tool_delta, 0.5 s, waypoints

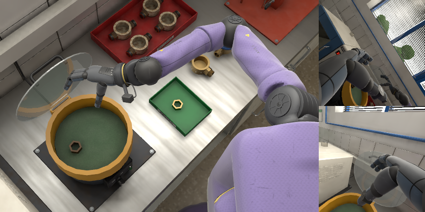R -153 989 476, -51 81 -29, -83 -37 42, 81, tips 16 -8 105, 26 89 106, 7 89 106. L -20 912 62, 1 -17 98, 100 -8 -3, 83, tips 17 11 104, 26 -92 107, 7 -92 107. Camera 1408, 5 91 41, 100 -6 0

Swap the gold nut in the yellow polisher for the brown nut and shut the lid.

R502574471486483496501t500497499i500503500m500503500 L500500500
